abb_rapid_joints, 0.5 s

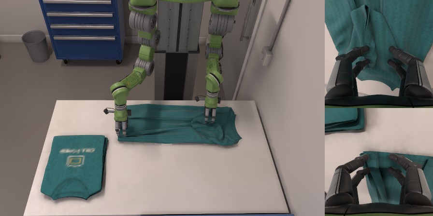R joints 23 -26 38 99 144 122 -61, 412 -313 35, 24 0 -97, -97 5 -24, 44, tips 18 -30 147, 18 30 147, -18 30 147, -18 -30 147. L joints -8 -49 41 115 140 115 144, 326 170 42, 24 0 -97, -97 11 -24, 44, tips 19 30 147, 18 -30 147, -18 -30 147, -18 30 147. Torso joints 726. Base. Camera 1396 -152 1336, -66 3 -75, 2 100 3
T_ROB_R: MoveAbsJ [23.2,-25.8,37.9,98.8,143.8,121.8,-61.0], vmax, fine, tool0;
T_ROB_R: g_MoveTo 43.8;
T_ROB_R: Set_thumb [18.2,-29.7,147.0];
T_ROB_R: Set_index [18.4,30.1,147.0];
T_ROB_R: Set_middle [-18.4,29.5,147.0];
T_ROB_R: Set_ring [-18.4,-29.9,147.0];
T_ROB_L: MoveAbsJ [-8.4,-48.7,40.7,115.4,139.9,115.0,143.6], vmax, fine, tool0;
T_ROB_L: g_MoveTo 43.6;
T_ROB_L: Set_thumb [18.7,30.0,146.9];
T_ROB_L: Set_index [18.4,-29.6,147.0];
T_ROB_L: Set_middle [-18.4,-30.1,146.9];
T_ROB_L: Set_ring [-18.4,30.3,146.7];
Set_torso [726.0];
Set_base [0.0,0.0,0.0];

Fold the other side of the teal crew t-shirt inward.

T_ROB_R: MoveAbsJ [22.4,-26.9,45.7,95.2,132.8,135.5,-69.2], vmax, fine, tool0;
T_ROB_R: g_MoveTo 43.6;
T_ROB_R: Set_thumb [18.2,-29.8,147.0];
T_ROB_R: Set_index [18.4,29.5,146.9];
T_ROB_R: Set_middle [-18.4,29.4,147.0];
T_ROB_R: Set_ring [-18.4,-29.5,147.0];
T_ROB_L: MoveAbsJ [-6.0,-50.9,48.9,113.2,132.5,129.4,135.7], vmax, fine, tool0;
T_ROB_L: g_MoveTo 43.7;
T_ROB_L: Set_thumb [18.7,30.1,146.9];
T_ROB_L: Set_index [18.4,-29.7,147.0];
T_ROB_L: Set_middle [-18.4,-29.7,146.8];
T_ROB_L: Set_ring [-18.4,30.4,146.7];
Set_base [-0.2,0.0,0.0];
